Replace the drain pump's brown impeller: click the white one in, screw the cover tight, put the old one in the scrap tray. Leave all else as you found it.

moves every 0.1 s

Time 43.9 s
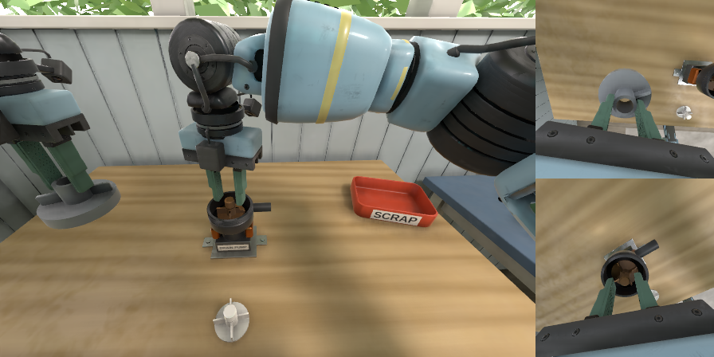C534 R487560322500600500596500473032e561513301 L432545313500600500599500488035e387506251

R500512500
R500507500
R500503500
hold
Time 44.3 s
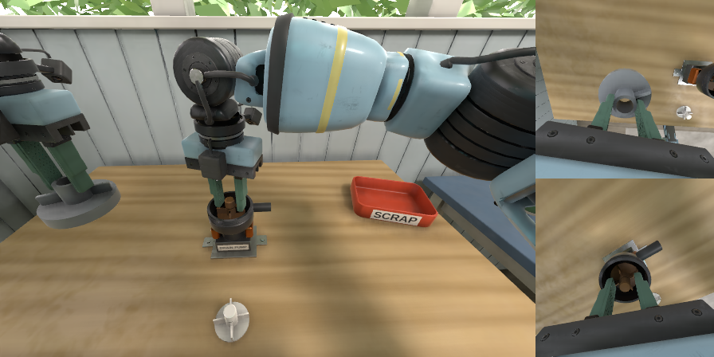C534 R487563322499600500596501473032e561515301 L432545313500600500599500488035e387506251

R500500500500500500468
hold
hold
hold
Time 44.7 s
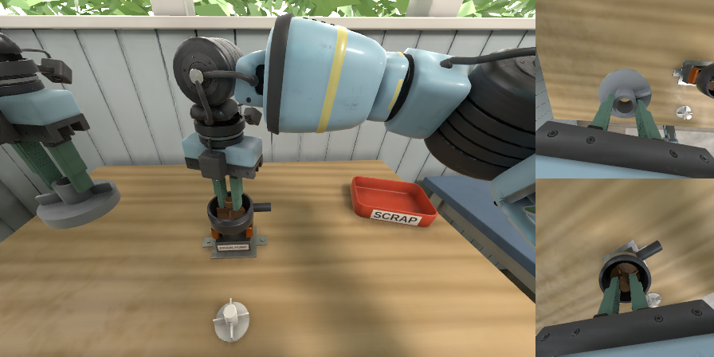C534 R487563322499600500596501473016e561515301 L432545313500600500599500488035e387506251

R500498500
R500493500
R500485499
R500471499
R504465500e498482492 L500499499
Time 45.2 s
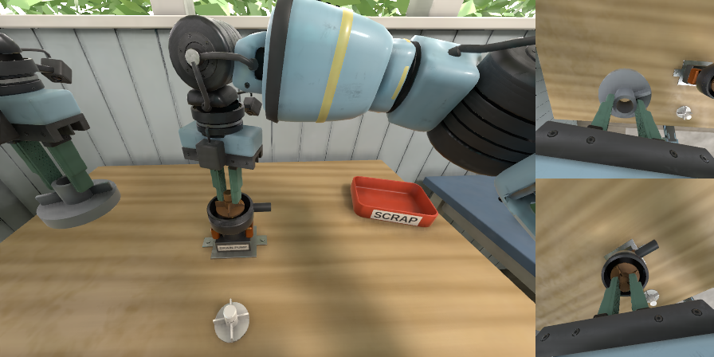C534 R487556322499600500596501473017e561512300 L432545313500600500599500488035e387506251

R517475505
R533486510
R543498514
R547506515
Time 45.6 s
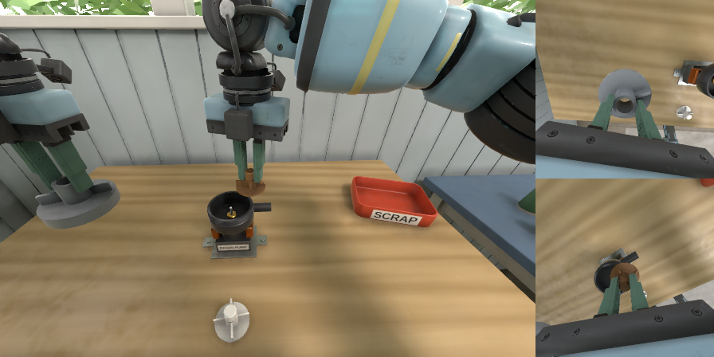C534 R499549326499600500596501473016e571509299 L432545313500600500599500488035e387506251

R548510514500500499500e541506499
R548510514
R548509515
R548509515
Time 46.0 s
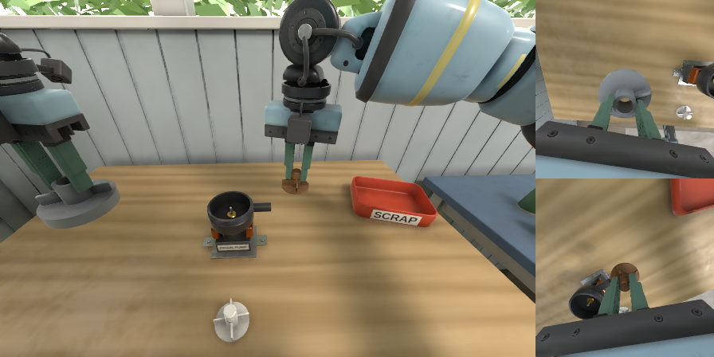C534 R520554332500600500596500473016e588513299 L432545313500600500599500488035e387506251

R548509515
R548509514e534508490
R548509514
R548508514
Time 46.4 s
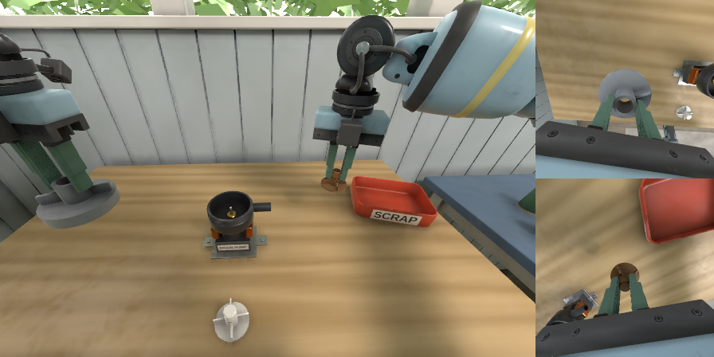C534 R541557338500600500596500473016e603517295 L432545313500600500599500488035e387506251

R548509515
R548510515
R548509515e523509488
R548509515e521506487
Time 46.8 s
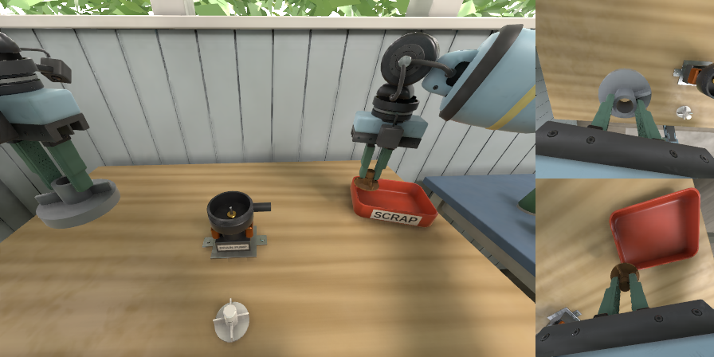C534 R562561344499600499596500473016e614522290 L432544313500600500599500488035e387506251

R546510514
R541512512
R530514509
R516514506
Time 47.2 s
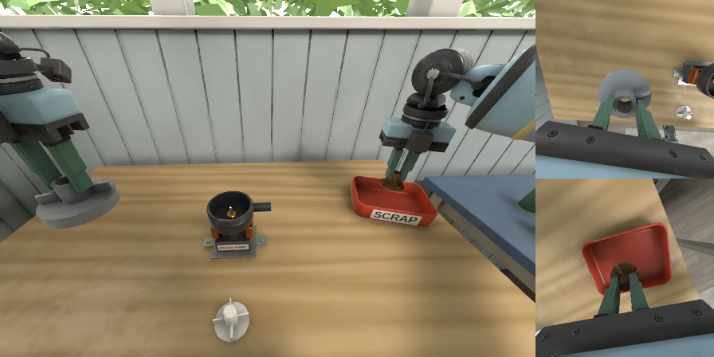C534 R580567349499600499596500473016e621526286 L432544313500600500599500488035e387506251

R507509503
hold
hold
hold
hold
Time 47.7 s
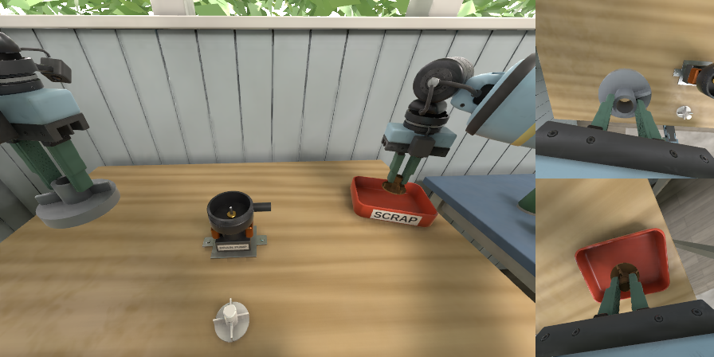C534 R582569350500600500596500473016e622527286 L432544313500600500599500488035e387506251

R499512500501500500500
R500523500
R501528500
R500524501
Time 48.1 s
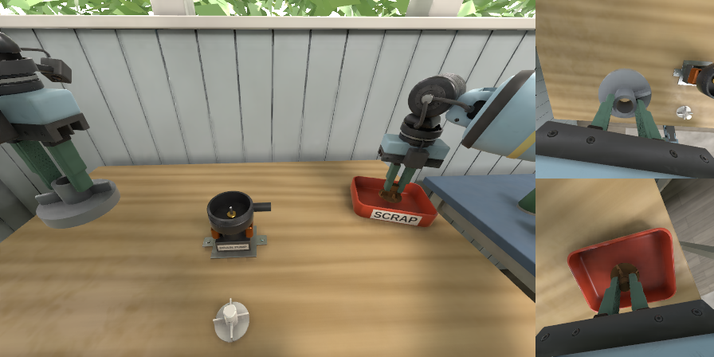C534 R582577350500600500596500473016e623530286 L432544313500600500599500488035e387506251

R499518500
R500511500
R500505500
hold
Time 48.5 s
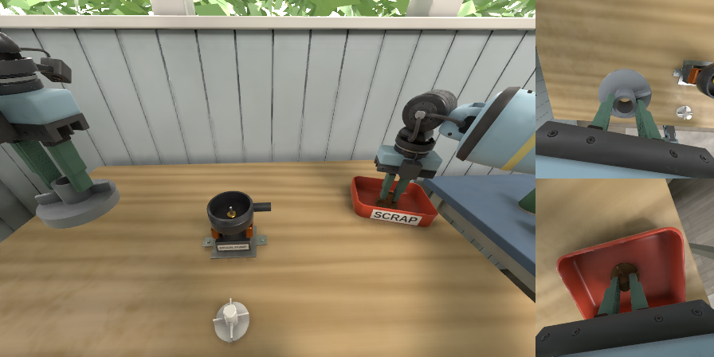C534 R581582350500600501596500473016e623532286 L432544313500600500599500488035e387506251

hold
R500501500500500500520
hold
hold
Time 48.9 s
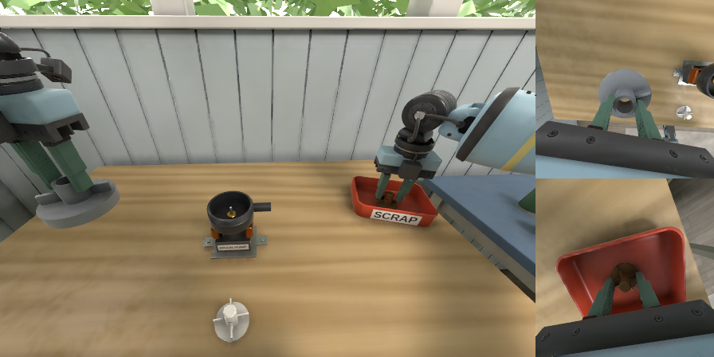C534 R581582350500600500596500473036e623533286 L432544313500600500599500488035e387506251

hold
R500493500
R500482500
R492475494e498486498
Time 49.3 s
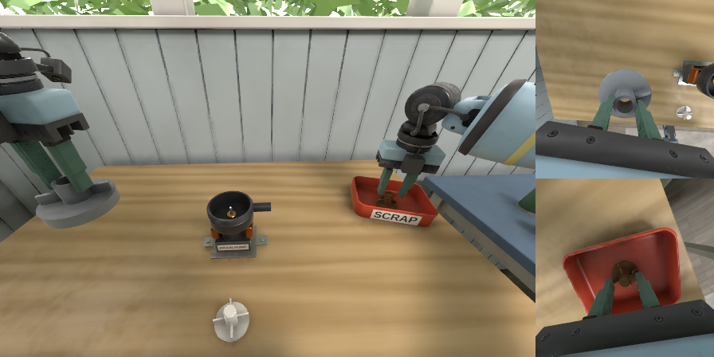C534 R581578350500600501596500473036e623531286 L432544313500600500599501488035e387506251

R477475483
R462482472500500500503
R452492466
R449500464
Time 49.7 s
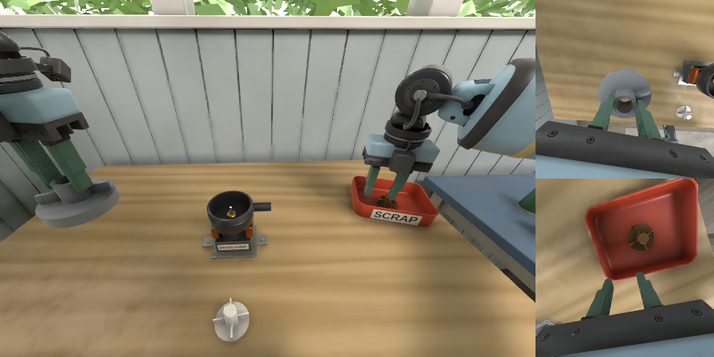C534 R564571338500600501596500473039e621526286 L432544313500600500599500488035e387506251

R447502463e485493510
R447502462500500500504e481491512
R446501462e476490514
R446502462e471488515
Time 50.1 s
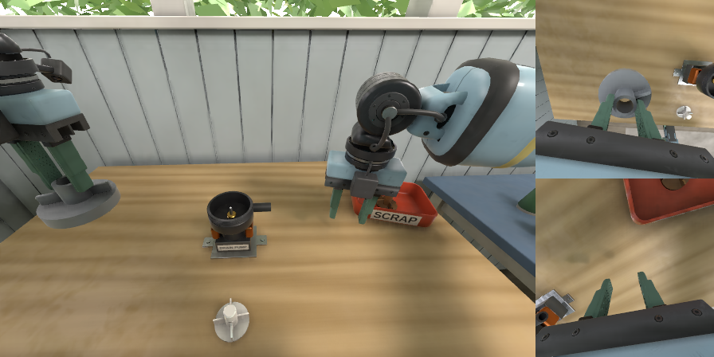C534 R541572322501600501596500473043e613523291 L432545313499600500599501488035e387506252

R448502463
R447501462499500501504
R446501462
R446501462e452488513
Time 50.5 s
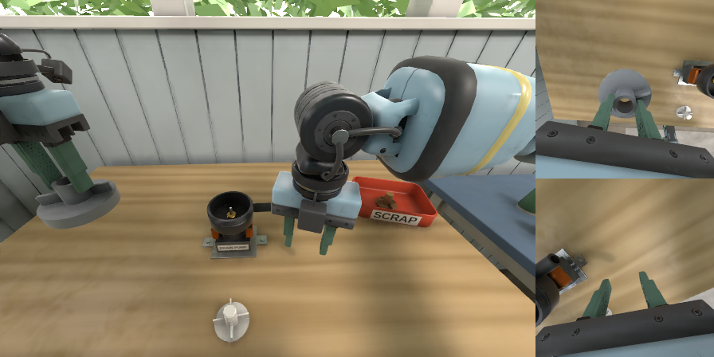C534 R517573305500600501596500473047e597519298 L432545313499600500599501488035e387506251

R447502462e449485509
R450501464500500500504
R452501466
R460501472
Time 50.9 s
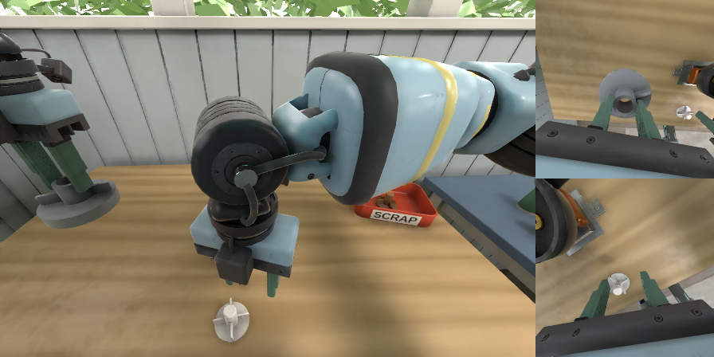C534 R496573290501600501596499473051e574514301 L432545313499600500599501488035e387506252

R472501480
R483500488499500501500
R493500495
hold
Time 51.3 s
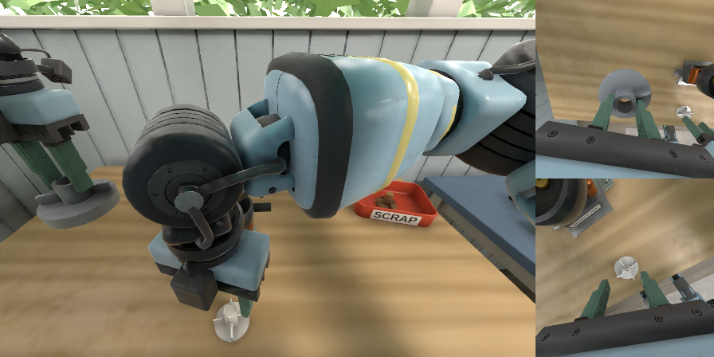C534 R490573286500600500596500472051e565513301 L432545313500600500599500488035e387506251

hold
hold
R502509499500500500493
R503518498500500500485e501505502
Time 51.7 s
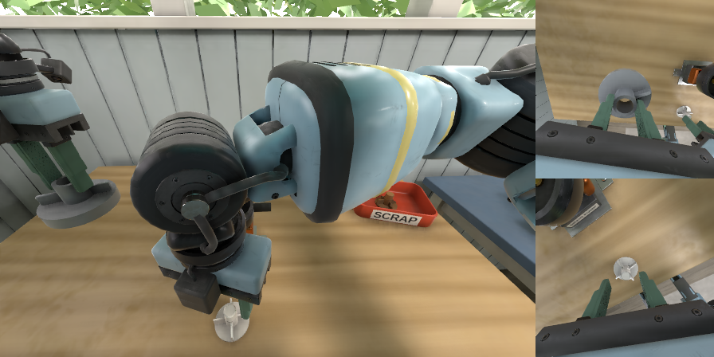C534 R490576285500600500596500473040e565514301 L432545313500600500599500488035e387506252

R502521499
R500517500
R500512500
R500506500
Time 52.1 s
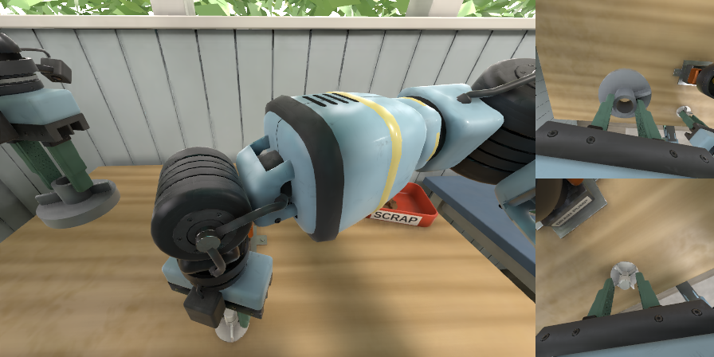C534 R491582285500600500596500473036e565517302 L432544313500600500599500488035e387506251

R500503500
hold
hold
R500500500500500500464
hold
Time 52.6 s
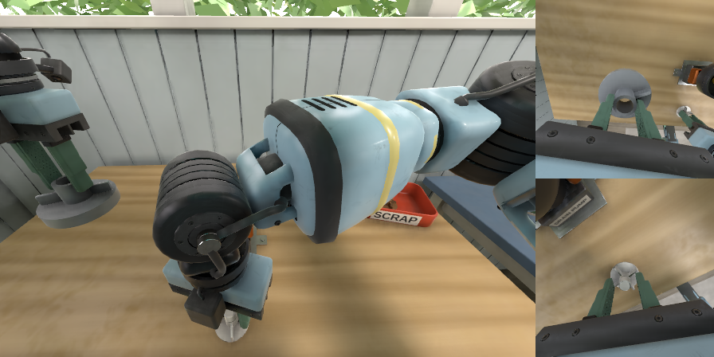C534 R491583285500600500596500473035e565517303 L432544313500600500599500488035e387506251

hold
hold
hold
hold
R500498500
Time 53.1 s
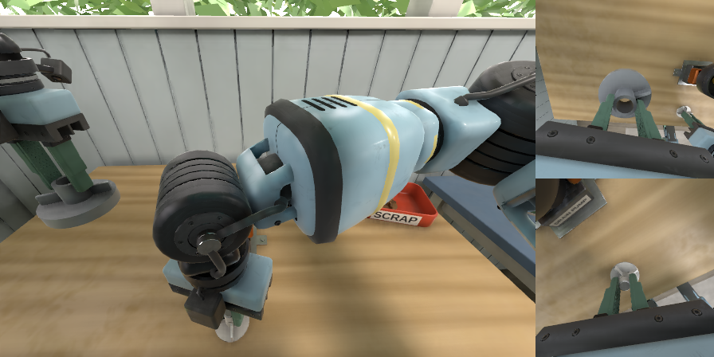C534 R491583285500600500596500473016e565517303 L432545313500600500599500488035e387506251

R500488500
R500475500
R500464502
R500458505e503479491
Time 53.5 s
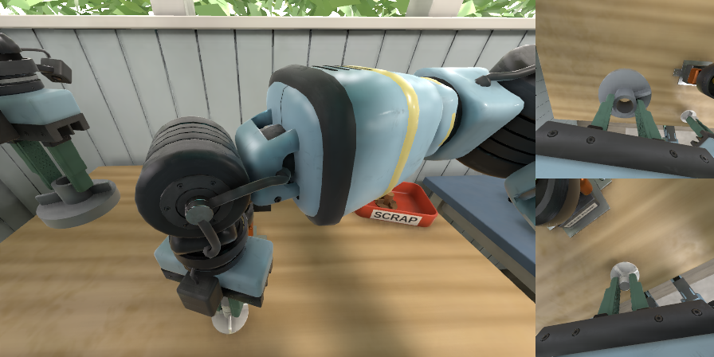C534 R491573286500600500596500473016e566513301 L432545313500600500599500488035e387506251

R500456510
R499456516
R498462525
R496469535
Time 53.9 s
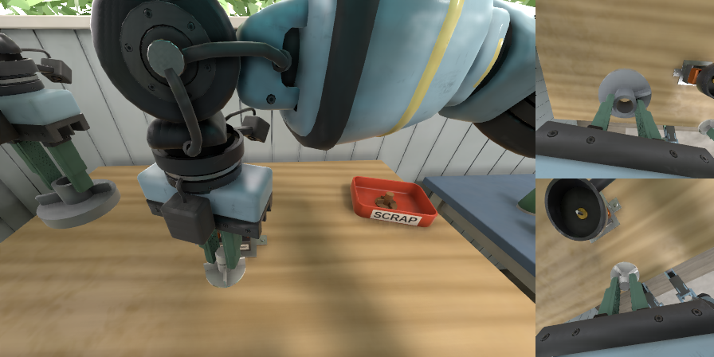C534 R490555293500600500596500472016e566506298 L432545313499600500599501488035e387506252

R495481545
R495492551e491505502
R495501551e489506502
R495506546
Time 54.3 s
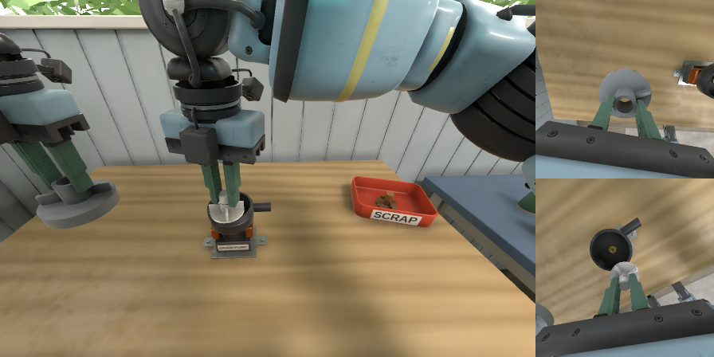C534 R488550313500600500596500472016e562508299 L432545313499600500599501488035e387506251

R496514531
R498519515
R500513505
R500505501
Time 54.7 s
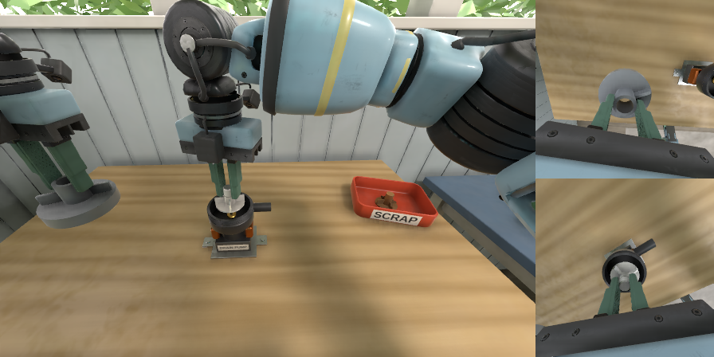C534 R487556322500600500596500473016e560512300 L432545313500600500599500488035e387506251

hold
hold
hold
R500502500
R499504499
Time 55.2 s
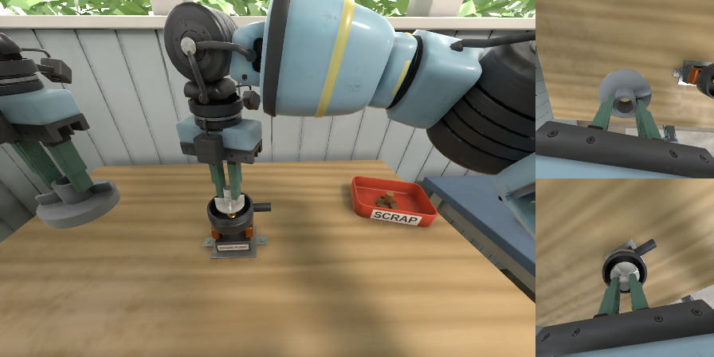C534 R487556322500600500596500473016e560512300 L432545313500600500599500488035e387506251

R499506500499500500500
R500506500
R500506500
R500506500
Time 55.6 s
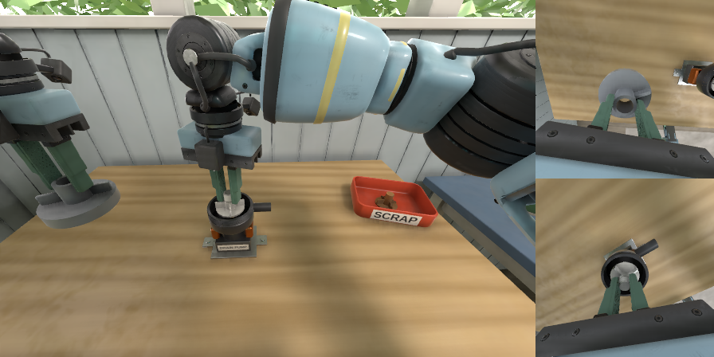C534 R487559322500600500596500473016e560514301 L432545313500600500599500488035e387506251

R500506500
R500506500
R500505500
R500505500
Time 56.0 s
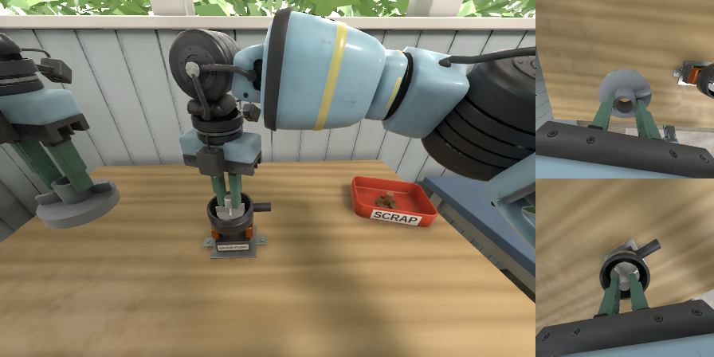C534 R487561322500600500596500473016e560515301 L432545313500600500599500488035e387506251

R500506500
R500506500
R500507500
R500509500
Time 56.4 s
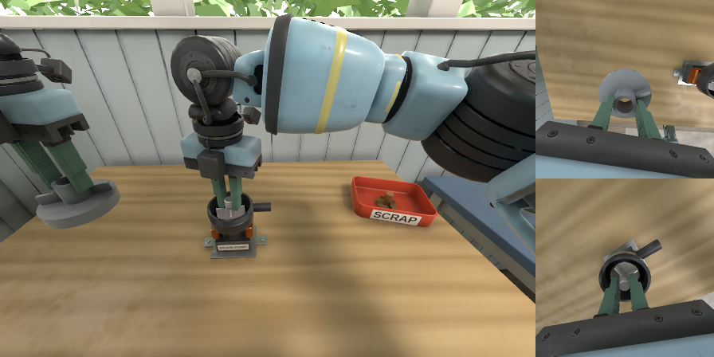C534 R487562322500600500596500472016e561516302 L432544313500600500599501488035e387506252

R500512500
R500514500
R500517500
R500518500
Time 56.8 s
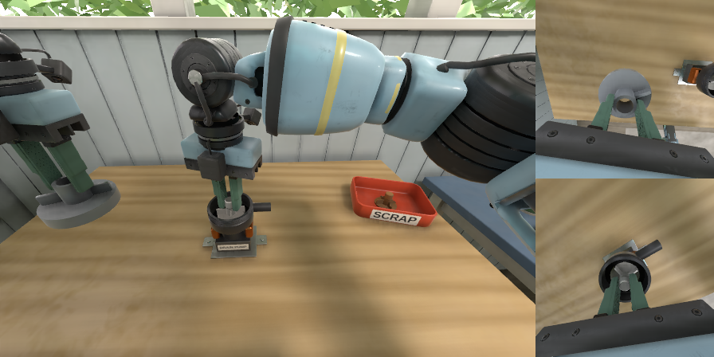C534 R487563322500600501596501473017e561516302 L432545313499600500599501488035e387506252

R500521500
R500522500
R500500501499500500500
hold
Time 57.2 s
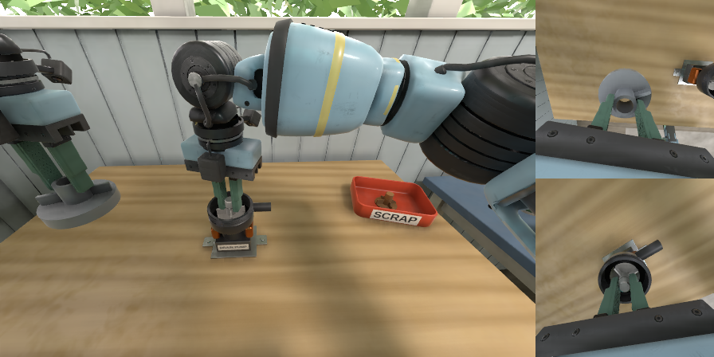C534 R487563322500600500596500473016e561516302 L432545313500600500599500488035e387506251

hold
hold
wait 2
R500498499
R500496499
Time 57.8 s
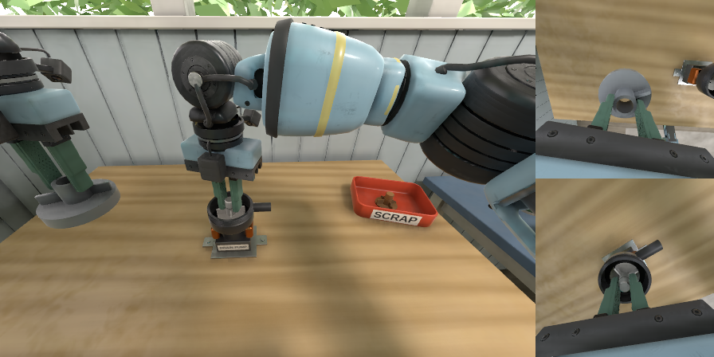C534 R487563322500600500596500473016e561516302 L432544313500600500599500488035e387506251

hold
hold
R500499499500500500500
hold
hold
hold
R500500500
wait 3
R500499500500500500518
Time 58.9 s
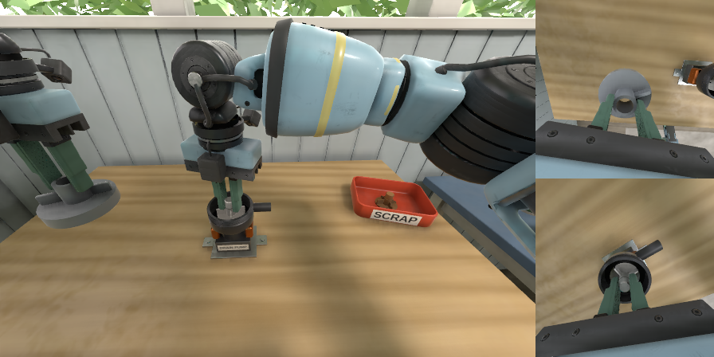C534 R487563322500600500596500473016e561516302 L432545313500600500599500488035e387506251

R500498499
R500495499 L500500500500500499500
R500487500
R501479500499500500503 L502500500
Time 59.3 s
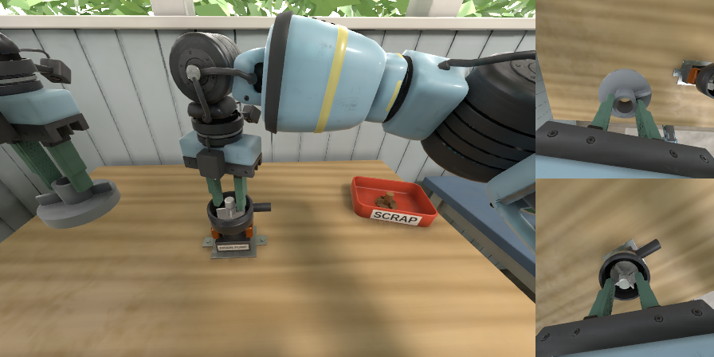C534 R487560322500600500596500473034e561515302 L432545313500600500599500488035e387507251

R508472501 L510500501
R518470502500500500508 L521499503
R532477504 L533499506
R543488505500500500508 L542498508
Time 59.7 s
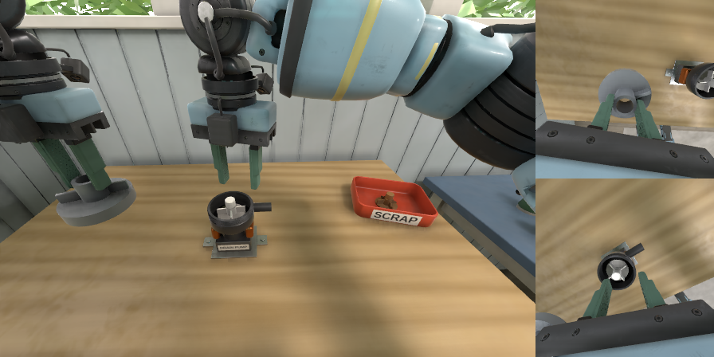C534 R495549323500600500596500473045e567511300 L440544314500600500599500488035e392505255

R548494506e543498497 L546498509
R549495506500500500508 L548499508e533489519
R548495506 L547499507
R548495506500500500508 L547498508
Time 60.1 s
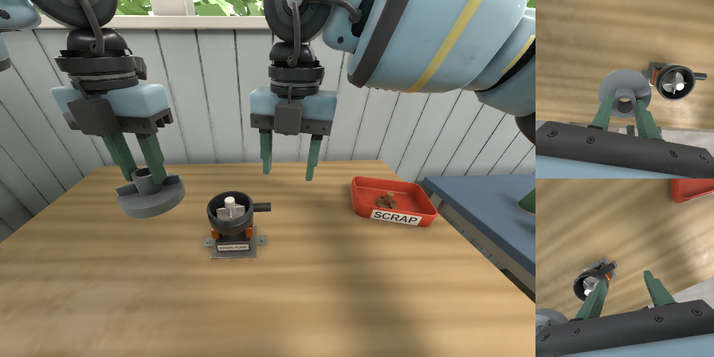C534 R515547325499600500596500473061e585511298 L460544317500600500599500488035e405501264

R548495506 L548499508
R547495505500500499507 L547500508
R546495505 L544503508
R542495505500500500504e529503488 L538508507
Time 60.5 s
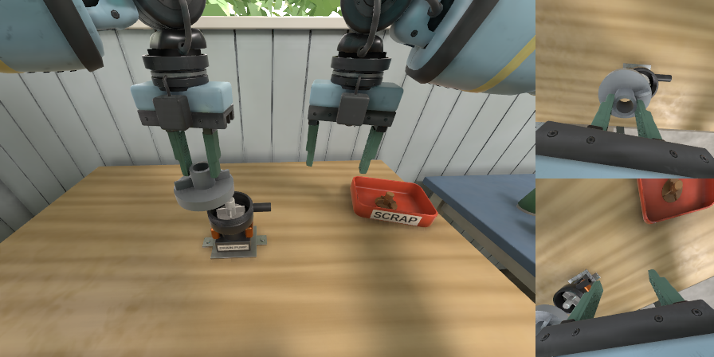C534 R536544327500600500596500473076e601513294 L480544321500600500599500488035e421500271

R533496504e523502489 L524513504
R523497503e515501492 L510516502
R511498501 L501511501
L500504500
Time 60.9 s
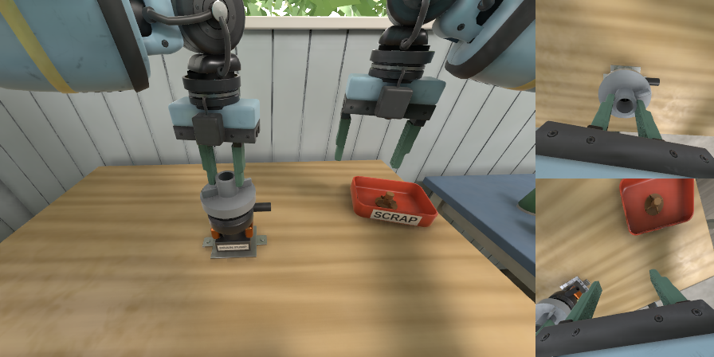C534 R547543328499600500596501473080e608514290 L487550322500600500599500488035e426503274

R500500500
hold
L500501500
L499506499500500501500
L499510498
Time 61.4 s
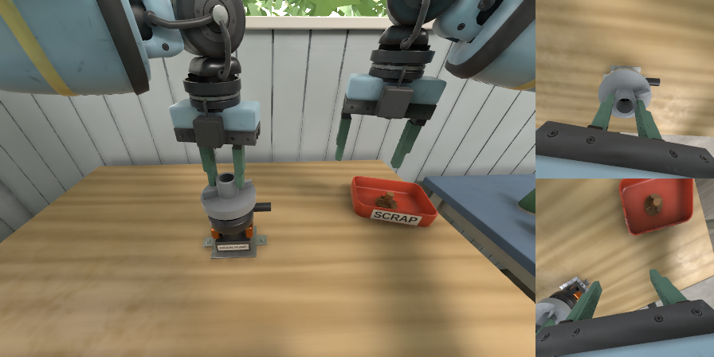C534 R547543328500600500596500473080e608514290 L487551322500600500599500488035e426503274

L500511499
L500510500500504500500
L500506501500525500500e498504502
L499502500500547501500
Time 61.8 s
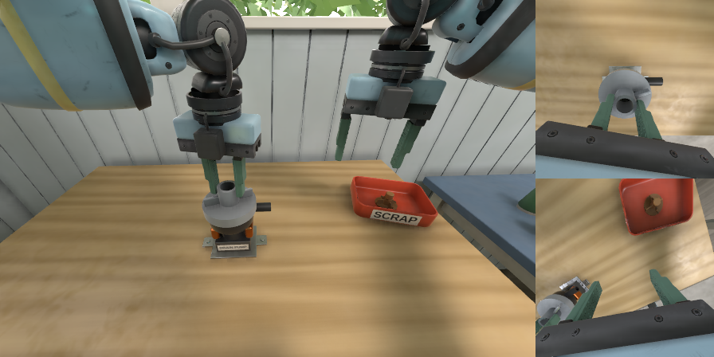C534 R547543328500600500596500473080e608514291 L487554321500600500596500473035e425505275

L499503500500557501500
L498503501499560501500
L498503501499560501500
L498503501500560501500e499508504
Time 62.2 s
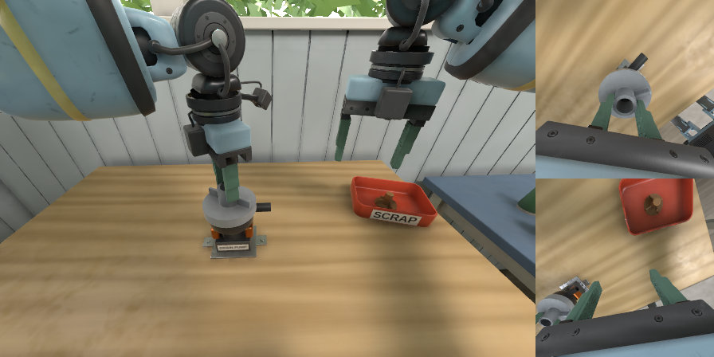C534 R547543328500600500596500473080e608514291 L487555322500600500542500409035e424510278

L498503501500560501500
L498502501500560502500
L498502502500561502500
L499502502500557501500
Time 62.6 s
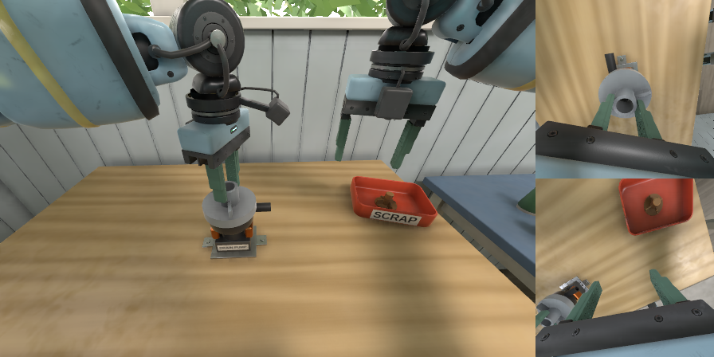C534 R547543328500600500596500473080e608514291 L487555322500600500455500410035e423514279

L499502502500535501500
L498502502500513501500
hold
hold
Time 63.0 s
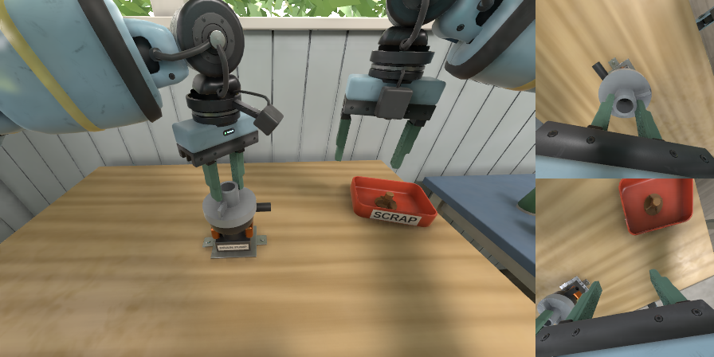C534 R547543328500600500596500473080e608514291 L487555322501600500430501429035e423516280

L500500501500500500500
hold
hold
hold
L500500500
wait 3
L500500500500500500535
hold
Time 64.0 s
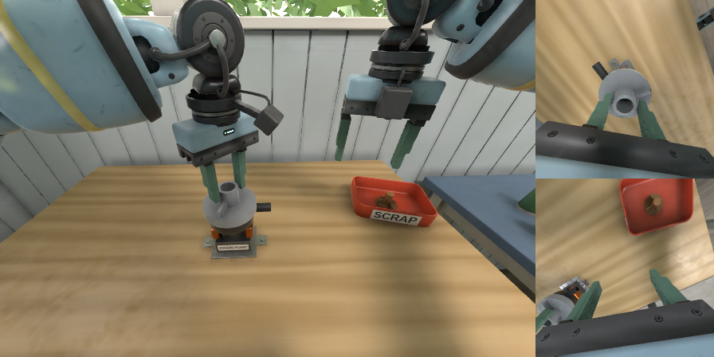C534 R547543328500600500596500473080e608514290 L487555322501600500430501429050e423516280

hold
hold
L500500500500500500520
L497500498500500501500
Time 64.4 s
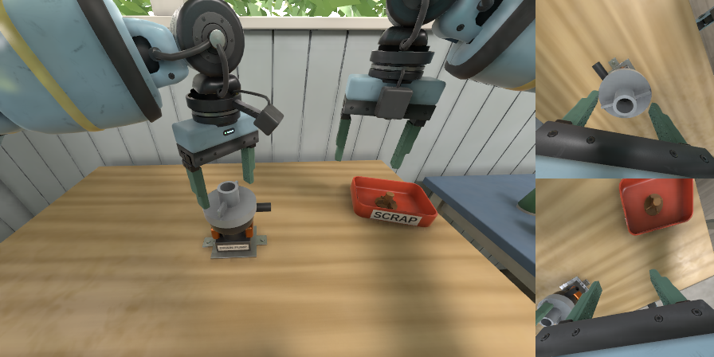C534 R547543328500600500596500473080e608514290 L487555321501600500430501429090e423516280

L493500494
L498504486
R500500500 L508510479
L508510470500497500500
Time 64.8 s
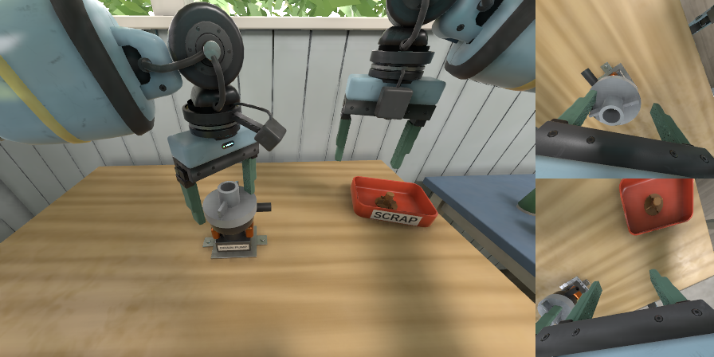C534 R547543328500600500596500473080e608514290 L488557314500600500430500428090e421516279

L498504461500492500500
L481500465500489500500
L468500479499488500500
L464501499499488500500e469501485
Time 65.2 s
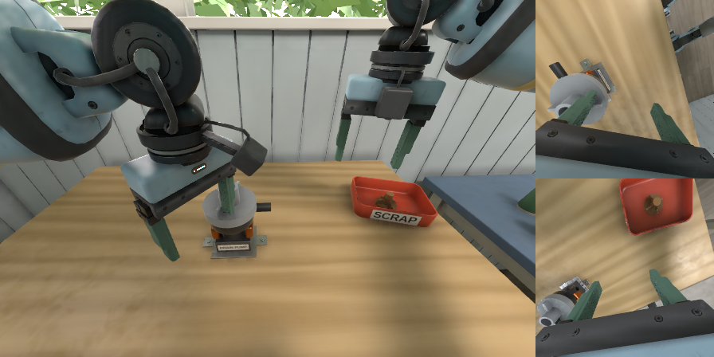C534 R547543328500600500596500473080e608514291 L479558303500600500443500418090e410516275

L466501516499488500500e479501489
L480500529500488500500
L499500539500487500500
L521500534500488501500
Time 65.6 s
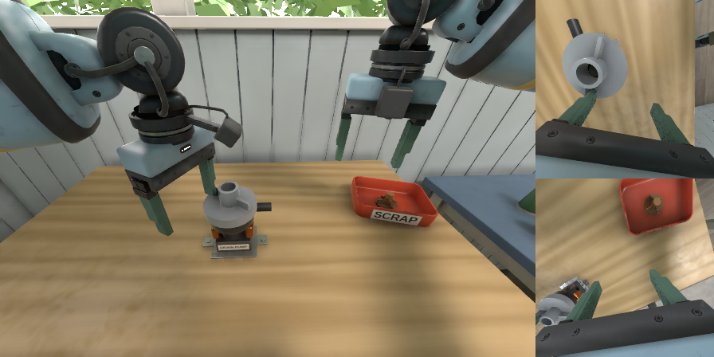C534 R547543328500600500596500473080e608514291 L474558316500600500459500409090e408516274

L538501521500488501500
L546501504501488500500
L546501488501488500500
L534501472501489500500e516491501
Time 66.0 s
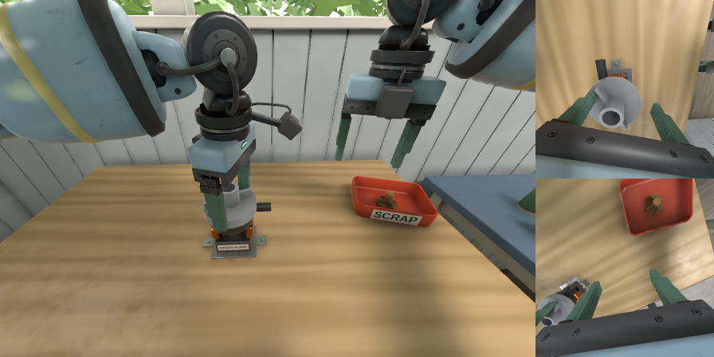C534 R547543328500600500596500473080e608514290 L492558315499600500476500403090e424515279

L517501459501489499500e496488494
L495500461500488499500
L477500471499488499500
L466500488500488500500
